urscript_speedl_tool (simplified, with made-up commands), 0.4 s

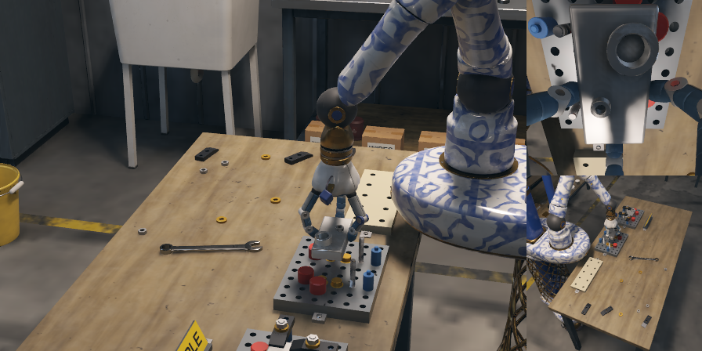R 119 837 1473, 0 100 1, -70 -1 71, 62, tips 0 -39 143, 34 19 143, -33 19 145. Base. Camera 944, -1 44 90, 100 2 0

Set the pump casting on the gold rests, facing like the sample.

speedl(in_tool([-0.013, -0.003, 0.019, 0.05, 0.14, 0.03]), a=5)
rq_move(171)
set_thumb([0.000, 0.000, 0.000])
set_index([0.000, 0.000, 0.000])
set_middle([0.000, 0.000, 0.000])
set_base([0.000, 0.000, 0.000])
